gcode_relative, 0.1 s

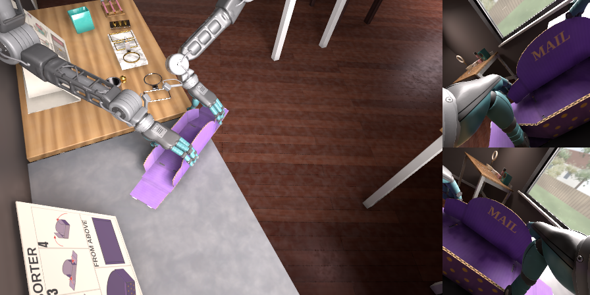R 428 -15 825, 17 11 -98, 82 53 20, 96, tips 15 -37 105, 21 130 107, 4 130 108, -13 131 105. L 317 172 797, 12 6 -99, -85 -51 -13, 96, tips 14 29 112, 20 -111 121, 4 -98 126, -13 -104 122. Base. Camera 924 -209 1607, -46 36 -81, 53 84 7

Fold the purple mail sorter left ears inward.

T2 G91 G1 X1.1 Y-1.8 Z1.0 A-0.3 B0.8 C-0.1 S96.0
T2 M100 (index) -0.1 1.5 0.4
T2 M100 (middle) -0.4 1.8 0.0
